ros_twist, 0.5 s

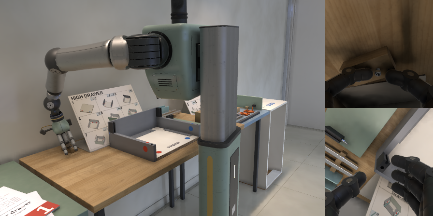R 359 -361 210, 1 0 -100, -51 86 0, 36, tips 0 -28 145, 23 26 147, 0 26 146, -23 26 146. L 628 125 21, -9 -17 -98, 86 -52 1, 16, tips 0 18 129, 23 -103 129, 0 -16 131, -23 -102 129. Base. Camera -440 994 521, 49 -84 -24, -87 -50 -4

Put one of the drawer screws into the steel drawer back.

right_twist: {linear: {x: 0.000, y: 0.000, z: 0.000}, angular: {x: 0.00, y: 0.00, z: 0.00}}
right_gripper: {position: 0.036}
right_thumb: {thumb_x: 0.000, thumb_y: 0.000, thumb_z: 0.000}
right_index: {index_x: 0.000, index_y: 0.000, index_z: 0.000}
right_middle: {middle_x: 0.000, middle_y: 0.000, middle_z: 0.000}
right_ring: {ring_x: 0.000, ring_y: 0.000, ring_z: 0.000}
left_twist: {linear: {x: 0.000, y: 0.005, z: 0.011}, angular: {x: 0.02, y: 0.01, z: 0.00}}
left_gripper: {position: 0.015}
left_thumb: {thumb_x: 0.000, thumb_y: -0.003, thumb_z: 0.000}
left_index: {index_x: 0.000, index_y: 0.000, index_z: 0.000}
left_middle: {middle_x: 0.000, middle_y: 0.003, middle_z: 0.000}
left_ring: {ring_x: 0.000, ring_y: 0.000, ring_z: 0.000}
cmd_vel: {linear: {x: 0.000, y: 0.000}, angular: {z: 0.000}}
